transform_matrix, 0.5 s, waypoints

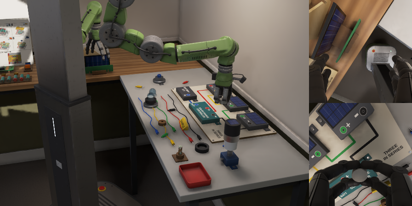R 362 -509 100, 0 0 -100, -93 -37 0, 0, tips 19 -8 130, 18 8 130, -18 5 130, -18 -8 130. L 324 322 138, 0 0 -100, 0 -100 0, 126, tips 18 74 147, 18 -74 147, -18 -74 147, -18 74 147. Base. Camera -891 -1333 807, 64 63 -43, 70 -71 0
right matrix: 0.375 -0.927 0.000 0.362 -0.927 -0.375 0.001 -0.509 -0.001 0.000 -1.000 0.100; gripper: 0.000; thumb: 0.019 -0.008 0.130; index: 0.018 0.008 0.130; middle: -0.018 0.005 0.130; ring: -0.018 -0.008 0.130
left matrix: 1.000 0.000 -0.001 0.324 0.000 -1.000 0.003 0.322 -0.001 -0.003 -1.000 0.138; gripper: 0.126; thumb: 0.018 0.074 0.147; index: 0.018 -0.074 0.147; middle: -0.018 -0.074 0.147; ring: -0.018 0.074 0.147
base: 0.000 0.000 0.000

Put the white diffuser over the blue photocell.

right matrix: 0.276 -0.961 0.004 0.449 -0.961 -0.276 0.001 -0.322 0.000 -0.004 -1.000 0.102; thumb: 0.019 -0.004 0.127; index: 0.018 0.002 0.126; middle: -0.018 -0.002 0.125; ring: -0.018 -0.002 0.126
left matrix: 1.000 0.000 -0.002 0.325 0.000 -1.000 0.001 0.324 -0.002 -0.001 -1.000 0.137
